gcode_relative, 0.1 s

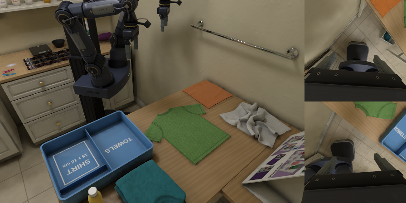R 340 -288 324, 0 0 -100, 0 -100 0, 110. L 439 80 350, 0 0 -100, 0 -100 0, 110. Base. Camera 662 -1201 733, -18 77 -61, 97 23 0

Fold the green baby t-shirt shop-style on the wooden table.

T1 G91 G1 X-0.3 Y0.1 Z0.1
T2 G91 G1 X-0.3 Y0.1 Z0.1
M100 (base) 1.3 0.0 -0.2
